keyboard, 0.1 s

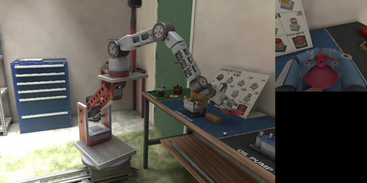R 551 373 1121, 85 53 5, 6 0 -100, 4, tips 19 -11 143, 18 9 143, -18 20 146, -18 -21 146. Base. Camera 473, 0 25 97, 100 -1 0

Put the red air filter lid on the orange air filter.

> a11 r17 w12 q1 x1
